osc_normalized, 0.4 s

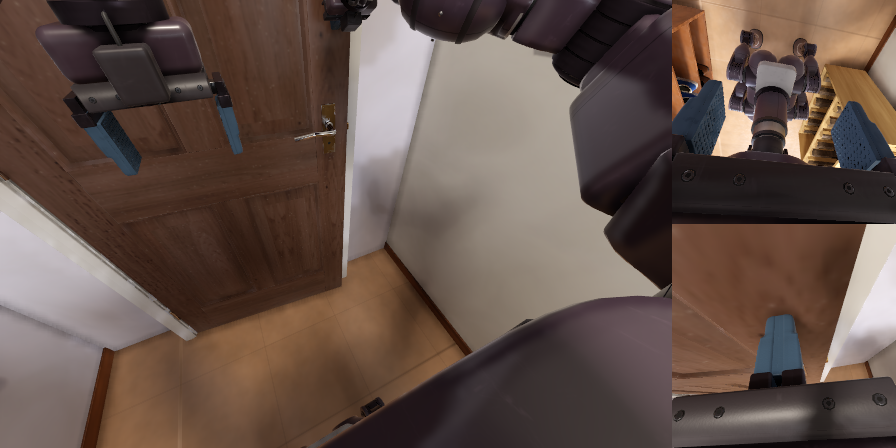R 826 -313 1263, 90 -4 -43, -5 -100 -1, 0. L 492 21 1187, 0 0 -100, 0 -100 0, 94. Camera 207 -33 1309, 63 -29 -72, -41 -91 0

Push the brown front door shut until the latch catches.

[0.266, -0.014, -0.008, -0.009, -0.049, 0.056, 1.00, 0.000, 0.000, 0.000, 0.000, 0.000, 0.000, -1.00]
